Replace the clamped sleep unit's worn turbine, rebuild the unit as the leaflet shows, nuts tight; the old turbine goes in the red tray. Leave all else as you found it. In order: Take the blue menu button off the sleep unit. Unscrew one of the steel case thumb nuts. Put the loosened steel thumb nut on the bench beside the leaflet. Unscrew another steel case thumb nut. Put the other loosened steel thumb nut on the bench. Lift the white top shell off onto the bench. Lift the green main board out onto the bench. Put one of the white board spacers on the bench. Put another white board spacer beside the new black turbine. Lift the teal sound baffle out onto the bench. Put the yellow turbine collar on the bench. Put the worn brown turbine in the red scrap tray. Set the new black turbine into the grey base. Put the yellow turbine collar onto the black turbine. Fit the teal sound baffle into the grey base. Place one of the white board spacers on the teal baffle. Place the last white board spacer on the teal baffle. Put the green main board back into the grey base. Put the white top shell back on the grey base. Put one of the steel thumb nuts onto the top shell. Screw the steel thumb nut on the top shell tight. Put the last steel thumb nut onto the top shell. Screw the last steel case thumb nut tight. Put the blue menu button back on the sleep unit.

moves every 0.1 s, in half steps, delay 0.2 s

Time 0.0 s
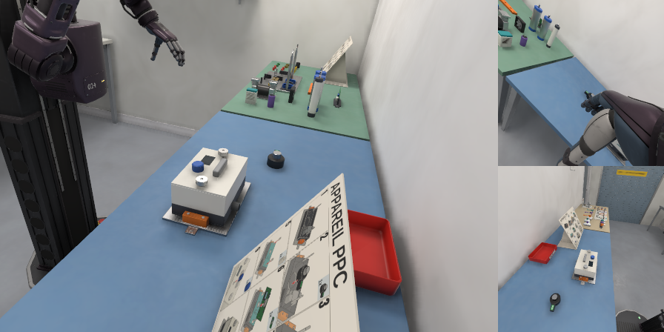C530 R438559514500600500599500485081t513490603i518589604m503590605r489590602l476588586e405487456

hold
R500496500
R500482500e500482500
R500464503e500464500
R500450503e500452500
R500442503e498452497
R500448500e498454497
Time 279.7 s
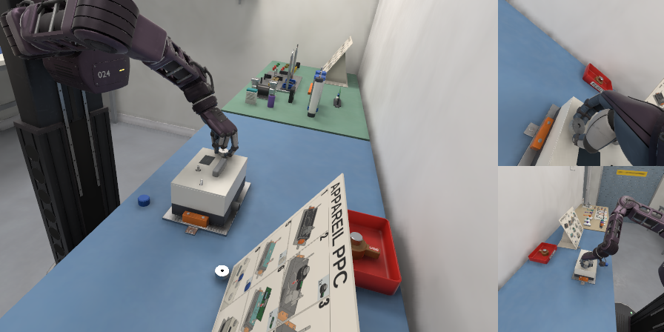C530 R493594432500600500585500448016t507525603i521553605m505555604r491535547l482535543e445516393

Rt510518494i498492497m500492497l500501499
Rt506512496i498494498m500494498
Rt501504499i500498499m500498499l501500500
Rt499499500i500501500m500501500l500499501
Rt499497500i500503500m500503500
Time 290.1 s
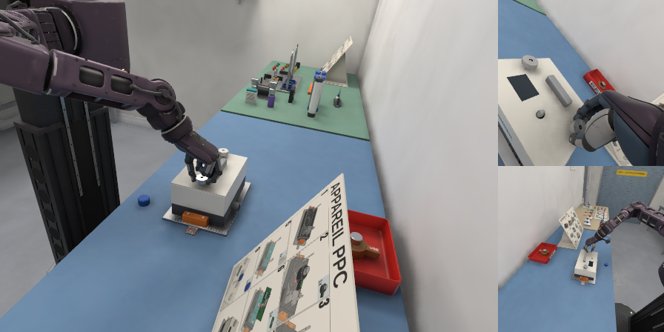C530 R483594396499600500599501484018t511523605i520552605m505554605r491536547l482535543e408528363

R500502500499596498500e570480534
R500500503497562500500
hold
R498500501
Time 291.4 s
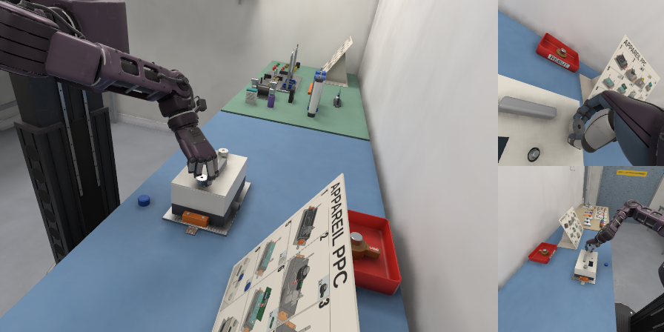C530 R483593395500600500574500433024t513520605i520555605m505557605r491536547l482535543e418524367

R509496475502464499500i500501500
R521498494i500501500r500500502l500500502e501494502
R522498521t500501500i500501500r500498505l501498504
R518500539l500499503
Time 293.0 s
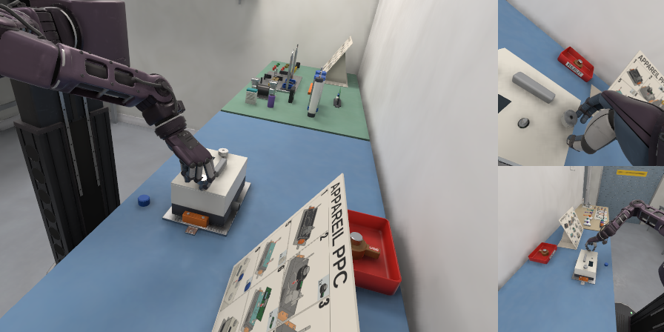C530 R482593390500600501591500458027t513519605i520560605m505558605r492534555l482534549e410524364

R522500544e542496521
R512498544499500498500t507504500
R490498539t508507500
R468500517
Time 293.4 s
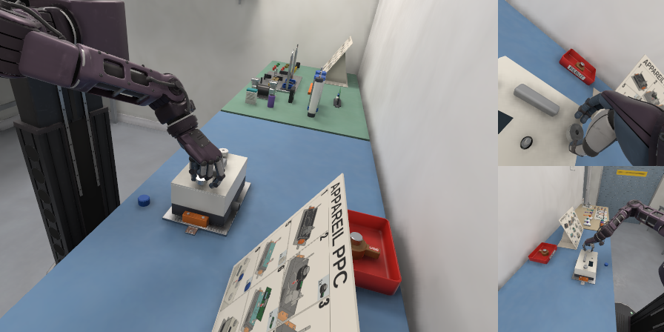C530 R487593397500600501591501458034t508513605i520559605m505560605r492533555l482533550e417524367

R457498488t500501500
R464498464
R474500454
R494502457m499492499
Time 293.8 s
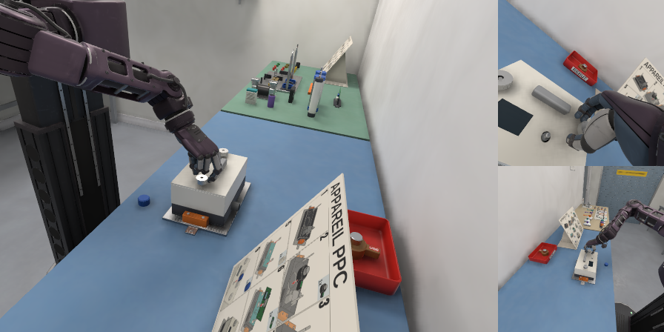C530 R482593398501600500591500458030t514520605i520559605m506566606r492533555l482533550e412524365

R520500467e501494502
R535498493i499496500m500499500
R532498521m500501500
R522500538i499500500
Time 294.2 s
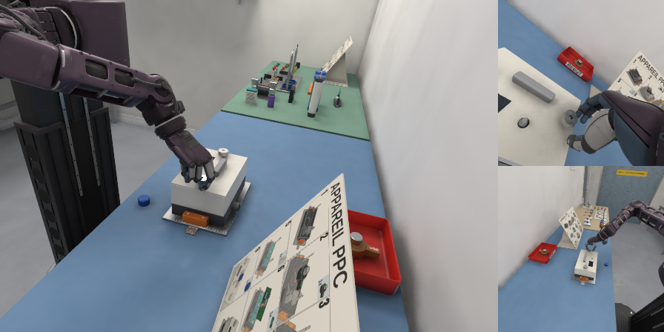C530 R482593390500600500591500458027t513519605i520560605m505558605r492533555l482533550e411524364

R522500544i500501500
R512498544t507504500
R490498539t508507500
R468500517
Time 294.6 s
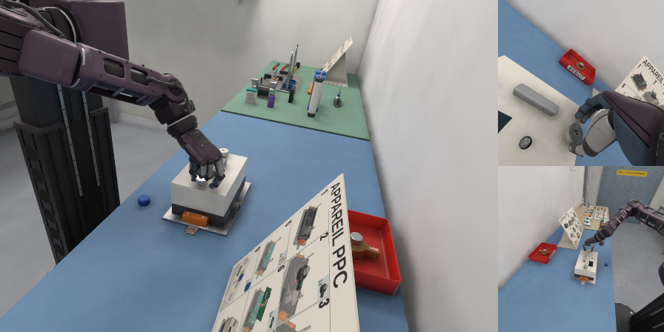C530 R487594397500600500591500458034t509513605i520560605m505560605r492533555l482533550e417524367

R459500489t500501500e465496484
R464498467
R474500454
R494500457i500499500m499492499
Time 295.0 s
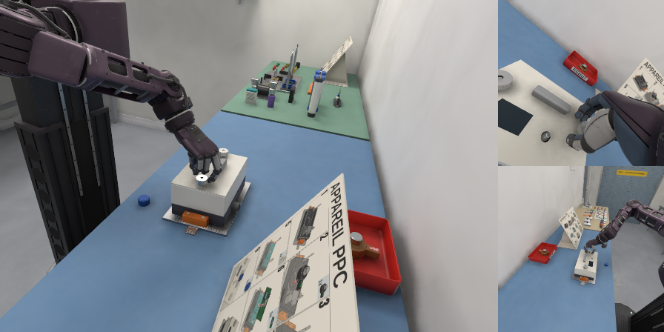C530 R482593398501600500591500458030t514520605i520560606m506565606r492533555l482533550e412524365

R521500466i498494499m499495499
R535498483m500499500
Ri500499500
R508498501
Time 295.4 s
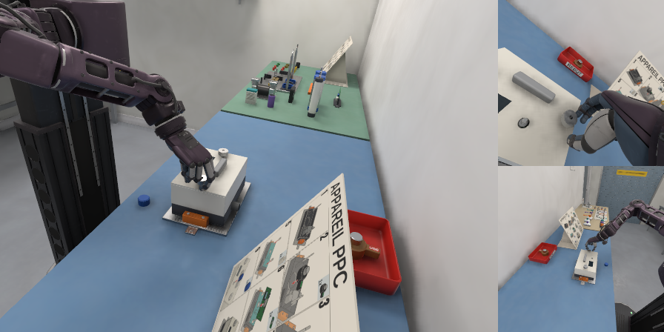C530 R482593390500600500591500458027t513519605i520560605m505558605r492533555l482533550e410524364

Rm500501500
hold
R501500504
R503500520
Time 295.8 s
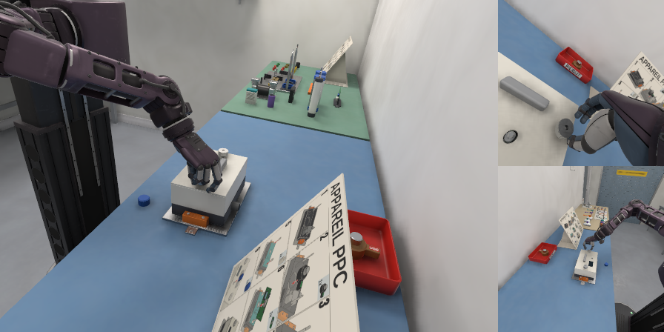C530 R484593390500600500591500458028t513519605i520560606m505559605r492533555l482533550e411524364

R508500537
R516500546t501500500e536494517
R521498547
R505498542t507505500
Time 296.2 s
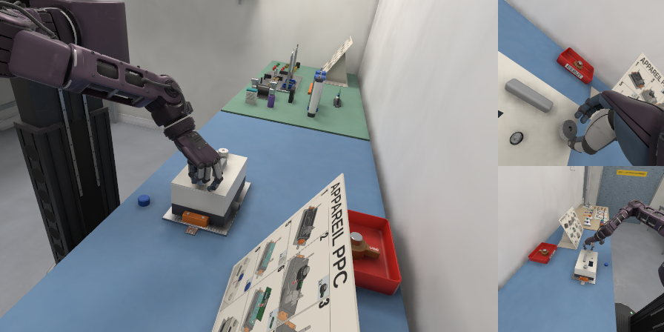C530 R485594393500600500591500458031t507516604i520560606m505560605r492533555l482533550e415524366

R478500530t506507500
R458500502t502502500
R457498475t499500500
R471498459
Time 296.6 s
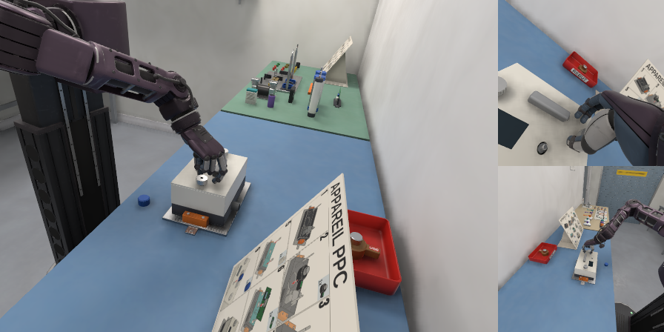C530 R484594400500600500591500458028t514519605i520560606m505560605r492533555l482533550e416524366

R484502454m499493499
R508502461m499493498e486494495
R530500477i498494499m500498499
R536498507
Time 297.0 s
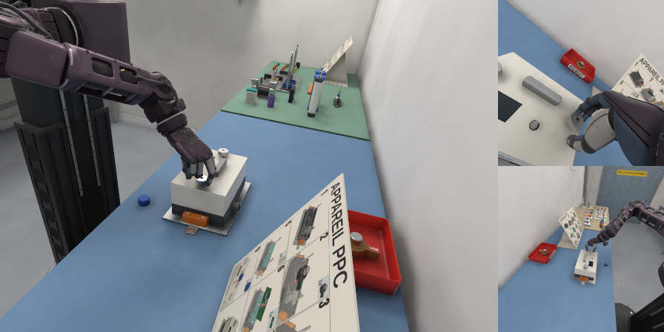C530 R480594392500600500591500458030t513519605i521563606m505560606r492533555l482533550e409524363

R526498533i500499500
R521498542
R520498545t505502500i500501500
R502498542t508506500
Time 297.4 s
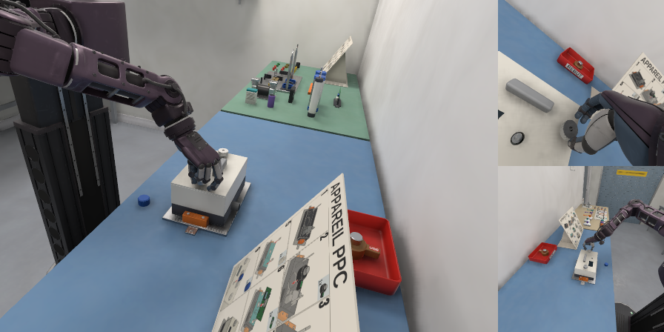C530 R485594393500600500591500458031t507516604i520559605m505559605r492533555l482533550e415524366

R476500531t507508499
R460500504t502503500
R459500476t499500500e456496479
R471498459
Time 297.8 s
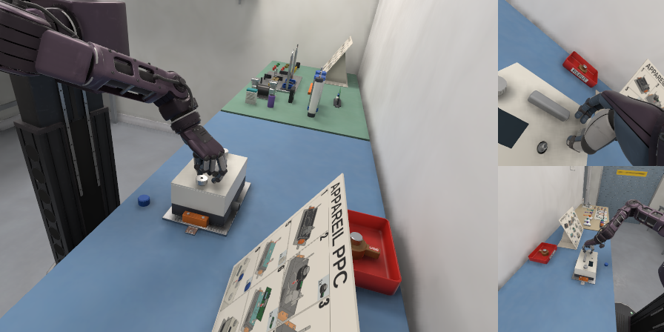C530 R484594400500600500591500458027t514520604i520560605m505559605r492533555l482533550e415524366

R483500452
R506500459i499496500m499493499
R530500477i499494499m500498500
R536500507
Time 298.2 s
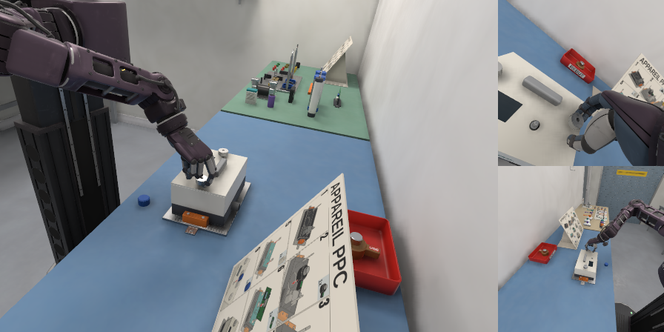C530 R480594392500600500591500458030t513519605i520563606m506560605r492533555l482533550e409524363

R526500533m500501500
R521498542i500501500
R520498545e538494519
R502498542t508506500
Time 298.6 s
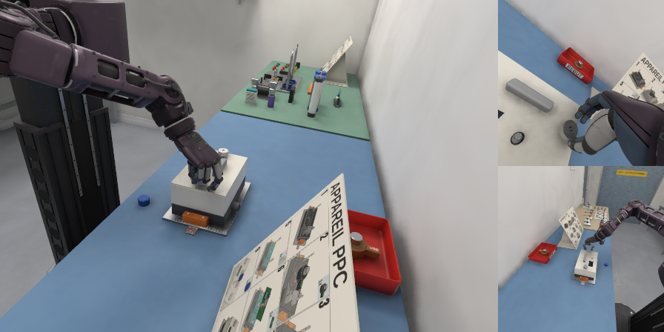C530 R485594393500600500591500458031t507516604i520559605m505559605r492533555l482533550e415524366

R478500530t507508499
R458500502t502503499
R459500476t499500500
R471498459
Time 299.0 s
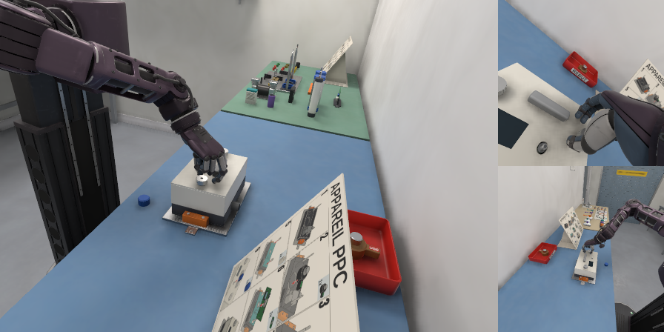C530 R485594400500600500591500458027t514520604i520560605m505559605r492533555l482533550e416524366

R483500455m499494499
R508500461i499496500m499493499e486494495
R530500477i499493500m500498500
R535498506i500498500
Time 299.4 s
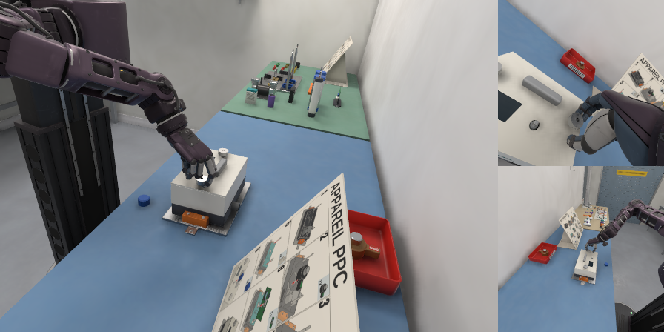C530 R480594392500600500591500458030t513519604i520563605m505560605r492533555l482533550e409524363

R525500531m500501500
R521500542
R521498547
R503498543t508506500
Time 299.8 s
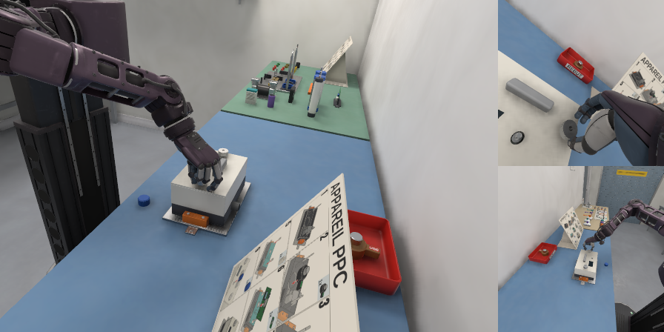C530 R485594393500600500591500458030t507516604i520559605m505559605r492533555l482533550e415524366

R476498531t506508500
R458500502t502503500e472496487
R459498476t499500500
R471500459
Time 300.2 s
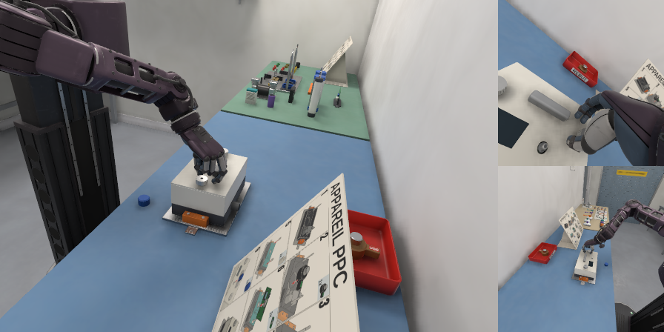C530 R484594400500600500591500458027t514520605i520559605m505559605r492533555l482533550e416524366

R484502454
R508500461m499493499
R530498474i498494499m500498500
R530498489i499498500
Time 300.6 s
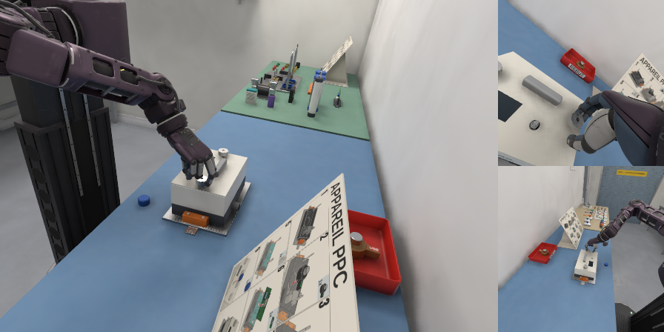C530 R480594392500600500591500458029t513519605i521562606m505560605r492533555l482533550e409524363

R517500499m500501500
Ri500501500m500501500
hold
hold
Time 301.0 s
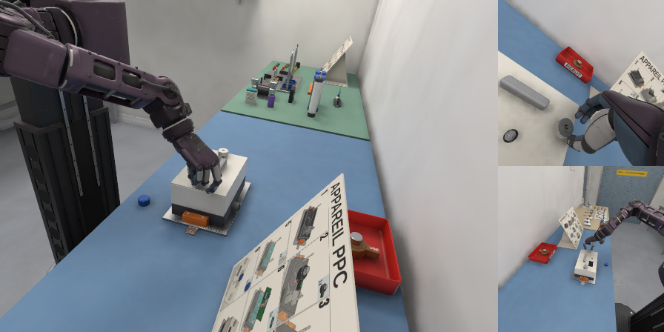C530 R485594390500600500591500458028t513519605i519559605m505559605r492533555l482533550e411524364

R502500519
R507500538e524492511
R517500548
R521498547
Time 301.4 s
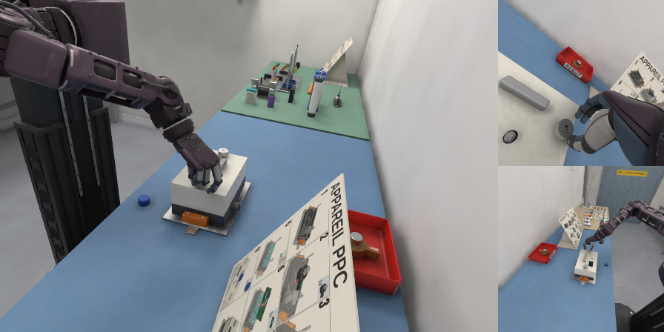C530 R485594391500600500591500458029t510518605i520560605m505560605r492533555l482533550e413524365

R504498540t507505500
R477498529t506507499
R458500502t502502500
R459498476t499500500
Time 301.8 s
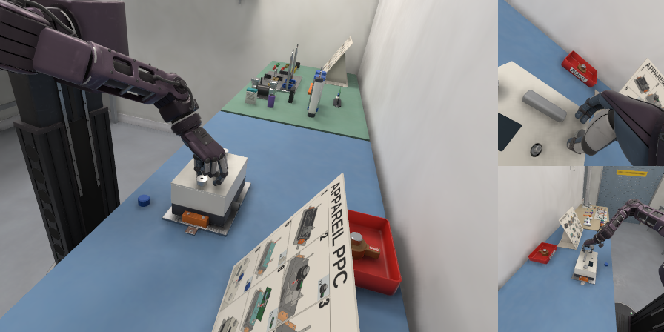C530 R487594400500600500591500458029t513518605i520560605m505560605r492533555l482533550e417523367

R471500459
R483502452m499493498
R508500461i499495499m500493498e486494495
R531498478i499493499m500498499
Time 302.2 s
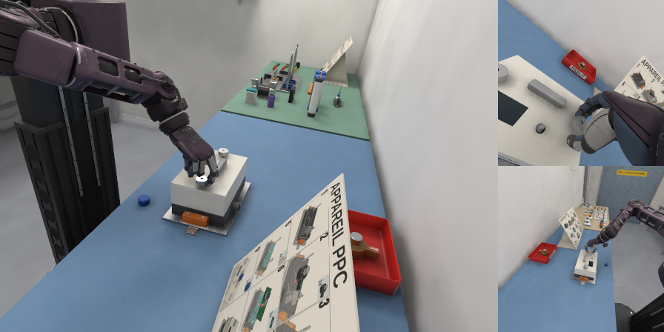C530 R480594395500600500591500458032t513519605i521565606m505563606r492533555l482533550e409524363

R536498507i500498500
R525500531m500501501
R521500542
R520498545t505502500
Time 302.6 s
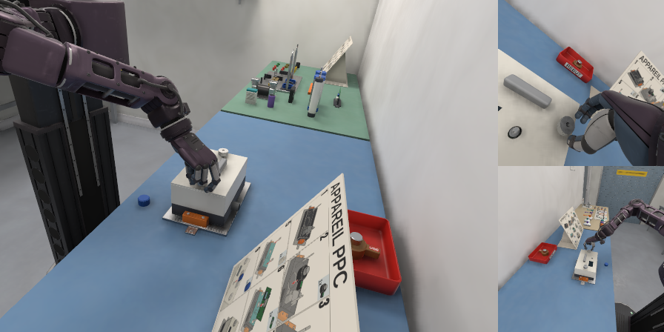C530 R485594392500600500591500458028t510518604i520559605m505559605r492533555l482533550e413523365

R502498542t508505500
R478498530t507508500
R460500504t502503500e472496487
R459498476t499501500e457496481
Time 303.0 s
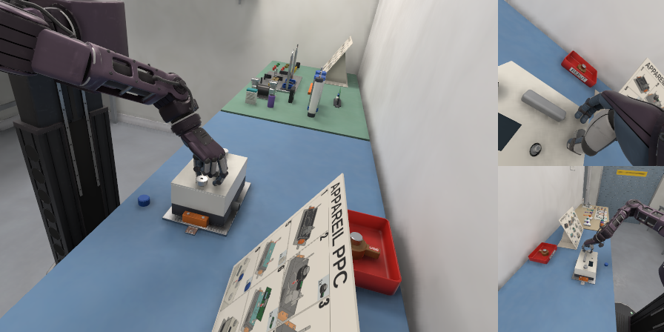C530 R486594400500600500591500458029t513518605i520559605m505560606r492533555l482533550e417524367

R471500459t498499500e453498479
R483502452m499494498
R508502461m499493498
R531498478i499494499m500498499
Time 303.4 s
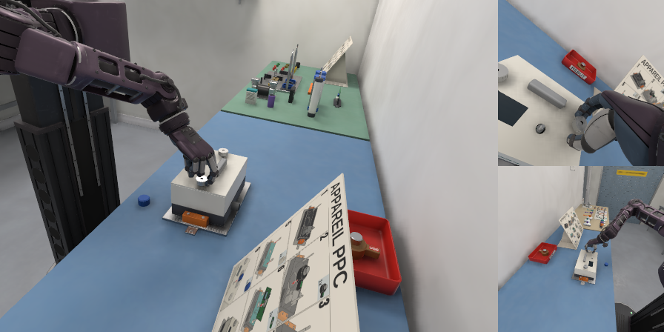C530 R481594395500600500591500458031t513520605i521564606m506562606r492533555l482533550e410523364

R536498507i500498500
R525500531i499500500m500501500
R519500544i500501500
R519498546t505502500e539494520
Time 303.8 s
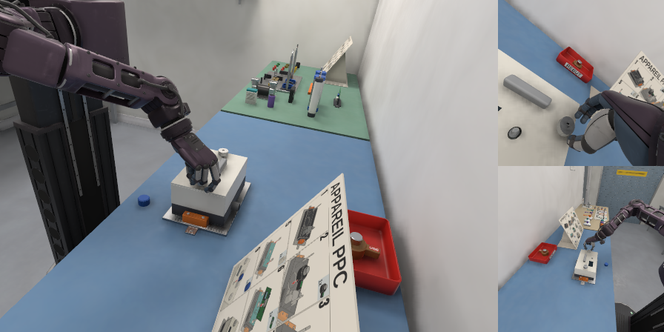C530 R485594392500600500591500458028t510518605i520559605m505559605r492533555l482533550e413524365

R502498542t508506500
R478498530t507508499
R460500504t502502499
R459500476t499500500
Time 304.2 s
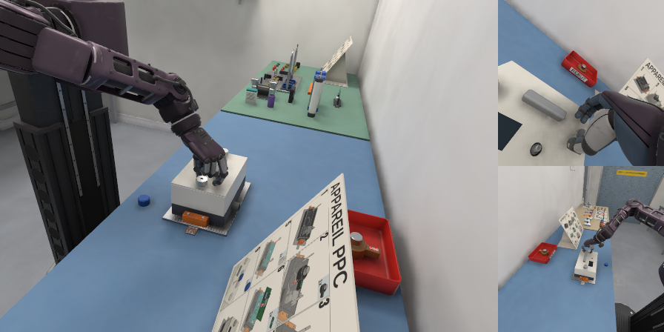C530 R486594400500600500591500458029t513518605i520560605m505560605r492533555l482533550e418523367

R469500458
R483500452m499493499
R508500461i499496500m499493499
R531500478i498493499m500498500e516494508
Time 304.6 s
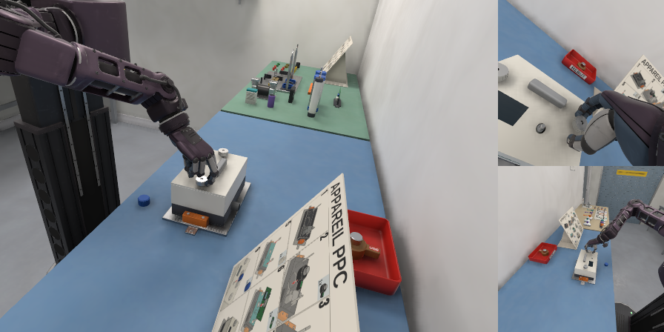C530 R480594395500600500591500458032t513519604i521565606m505563605r492533555l482533550e409524364

R536500507i499498500
R526498530m500501500
R521498542i500501500
R519498546
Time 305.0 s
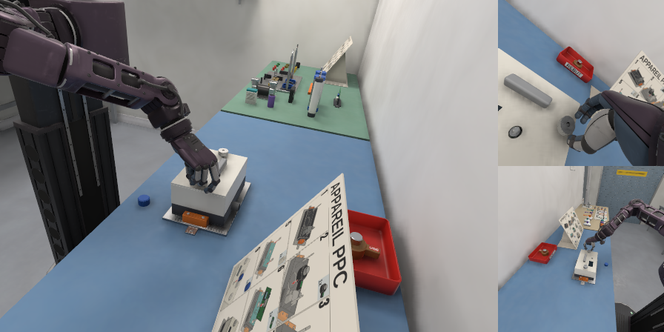C530 R485594392500600500591500458028t510518604i519559605m505559605r492533555l482533550e413523365

R502498542t508506500
R478498530t507508499
R460500504t502502500
R459500476e461496482
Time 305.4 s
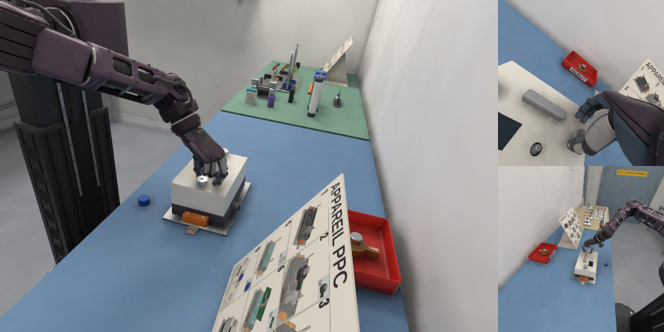C530 R486594400500600500591500458029t513518605i519560605m505559605r492533555l482533550e417523367

R469500458t498499500
R482502451m499494499
R506500459i499496500m499493499
R530498474i499494500m500498500
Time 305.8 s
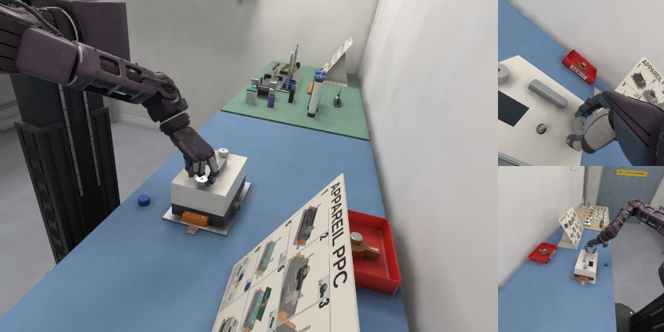C530 R481594395500600500591500458032t513519604i521565606m505563606r492533555l482533550e410523364

R534498491i500498500
hold
Rm500501500
hold
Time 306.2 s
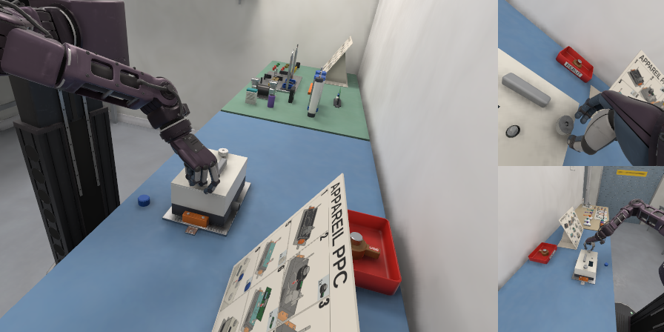C530 R485594390500600500591500458027t512519604i520559605m505559605r492533555l482533550e411523364

hold
R503500520
R508500537
R516498546
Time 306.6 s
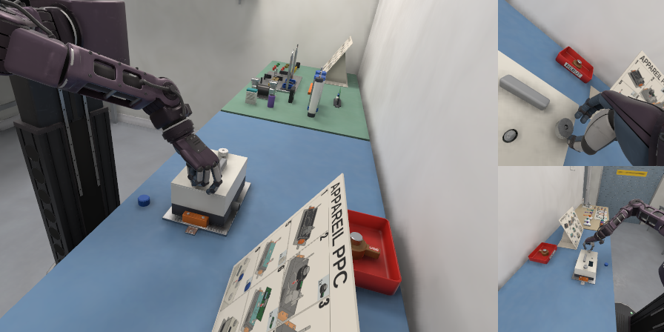C530 R485594390500600500591500458028t512519604i520559605m505560605r492533555l482533550e412523365

R520498548t507499501e539494520
R503498549t513500502
R478496543t520503502
R463498511t512506500
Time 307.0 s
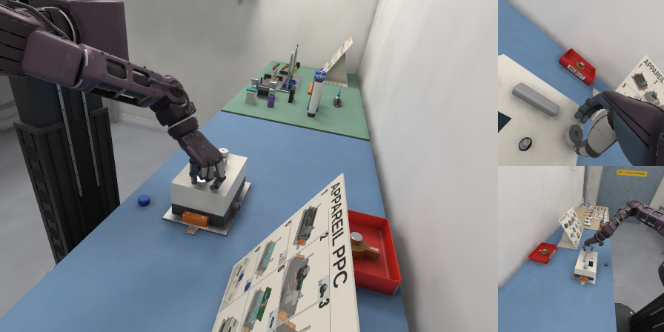C530 R487594396500600500591500458034t500513603i520559605m505560605r492533555l482533550e418523368

R460500475t501502500
R469500453t497501500
R480502452t496500500m499494499
R497502467m499492499
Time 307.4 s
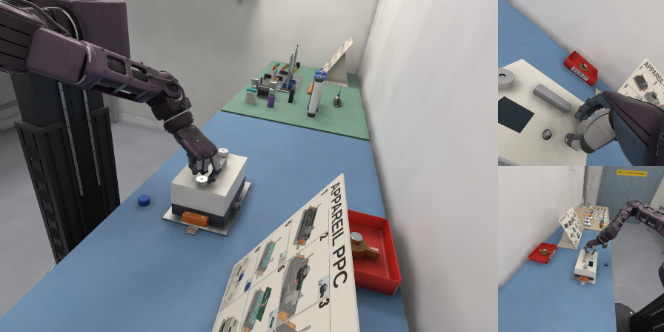C530 R481594398501600500591500458031t516519605i520560605m506567607r492533555l482533550e412523365

R512500493m500497499
R521498517m500499500e527492512
R518500526498496501500m500501500
R510500520500478500500
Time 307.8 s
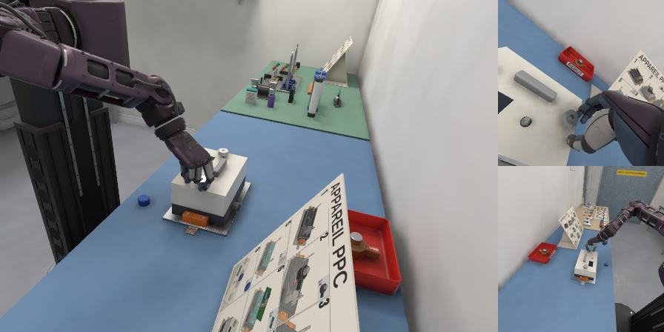C530 R481594393500600501591500458027t513519605i520560605m505558605r492533555l482533550e411523364

R503498510500456500500
R498498501500444500500e466506486
R497498502500444500500
R500500503500462500500
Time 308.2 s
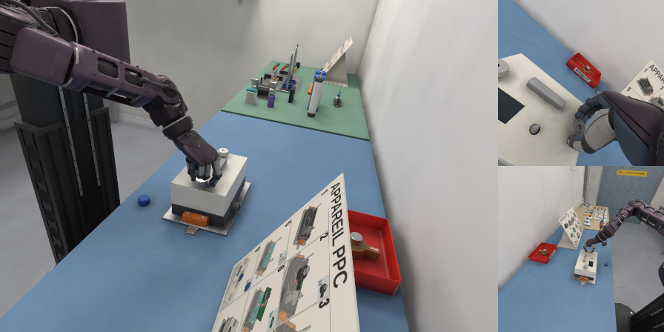C530 R483594396499600500597501477028t513519605i520559605m505560605r492533555l482533550e410523364

hold
hold
hold
hold
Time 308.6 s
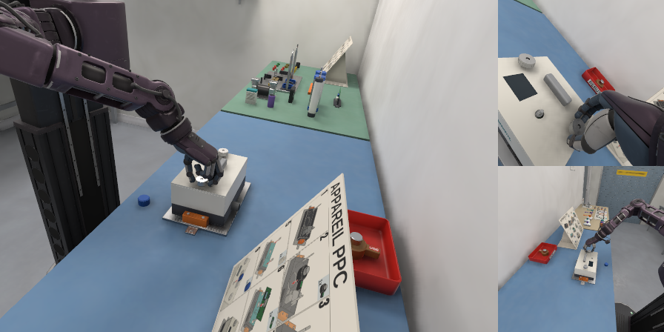C530 R483594396499600500600501498028t513519605i520559605m505560605r492533555l482533550e408523363

Rt500505500i500495500m500495500
hold
Rt500505500i500495500m500495500
Rt501512497i499495499m500495498r500500499
Rt502524491i498489496m500490495r500500498l501500498
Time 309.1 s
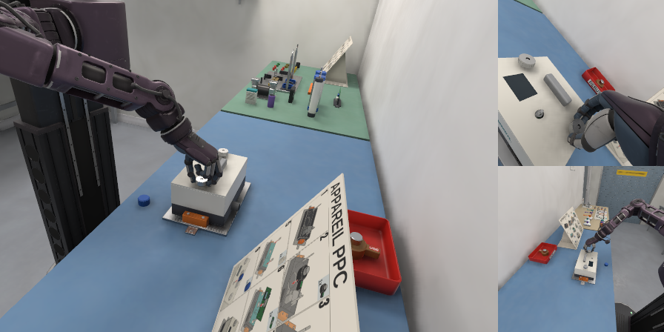C530 R483594396499600500600501498020t513523605i520555606m505556606r492533555l482533550e408523363

Rt503529487i498487495m500487494r500500497
R500498503t502525490i499489496m500489495
Rt502525490i499488496m499487495r500500498l501500498
R500498503500502500500t502524491m499488495r500500498
R500498503499508498500t501521492i498490497m499490496r500500498l500500498
R501498502500530500500t501518494i498492498m500491497r500500498l500500498
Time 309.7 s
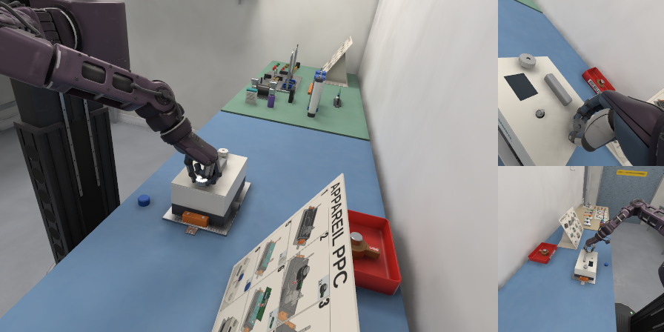C530 R483594396499600500600501498017t513525604i520553605m505555605r492533552l483533547e408523363

R500498500500562500500t501515495i499494498m500493497r500500498
R500498500500566500500t502513496i499495498m500493497r500500498l500501498
R500498500499540498500t504510497i499496499m500494498r500501498
Rt506509498i498497499
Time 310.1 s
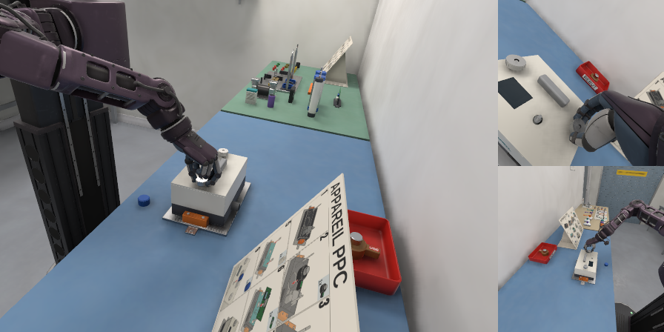C530 R483594396499600500596501472017t510525604i521553605m505556605r492533550l482533545e411526364

Rt508512497i498496499m500493498l500501499
R500498503500500500500t507515496i498493498r500501499
Ri499492498
R501498504500508500500l500501499
